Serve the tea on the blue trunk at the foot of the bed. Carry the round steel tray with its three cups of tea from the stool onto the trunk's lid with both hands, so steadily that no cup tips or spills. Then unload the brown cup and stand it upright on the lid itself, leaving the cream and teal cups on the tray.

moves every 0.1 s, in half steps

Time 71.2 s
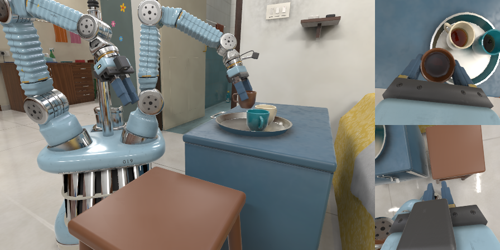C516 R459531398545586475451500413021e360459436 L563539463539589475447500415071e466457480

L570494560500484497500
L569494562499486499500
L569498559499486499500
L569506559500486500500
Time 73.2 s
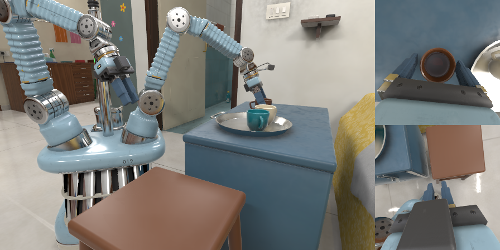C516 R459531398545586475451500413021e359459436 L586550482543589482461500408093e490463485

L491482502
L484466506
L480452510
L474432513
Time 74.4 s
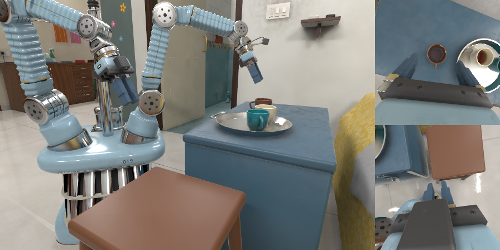C516 R459531398545586475451500413021e359459436 L579524486543589482461500408093e476459482

hold
hold
hold
hold
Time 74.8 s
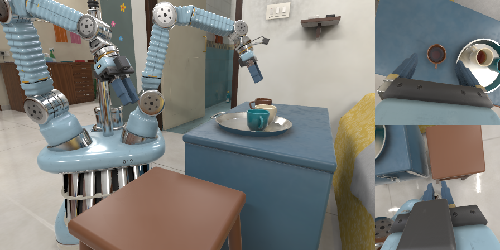C516 R459531398545586475451500413021e359459436 L579523485543589482461500408093e476459482

hold
hold
hold
hold
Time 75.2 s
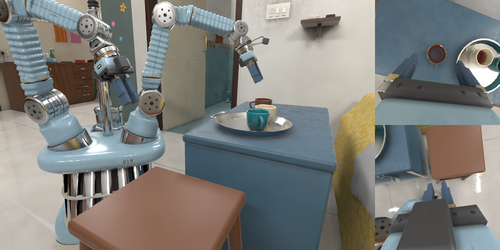C516 R459531398545586475451500413021e359459436 L579523485543589482461500408093e476459482

hold
hold
hold
hold
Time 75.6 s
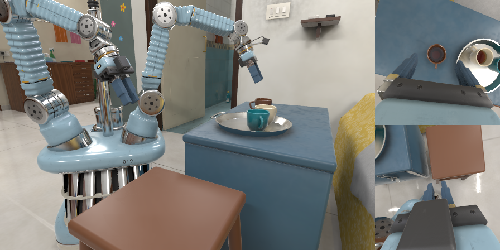C516 R459531398545586475451500413021e359459436 L579523485543589482461500408093e476459482

hold
hold
hold
hold
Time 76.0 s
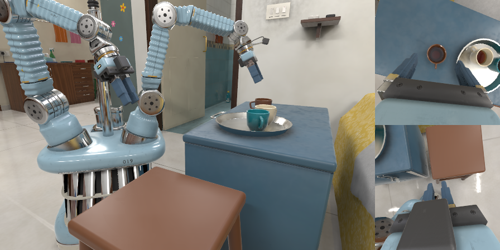C516 R459531398545586475451500413021e359459436 L579523485543589482461500408093e476459482

done
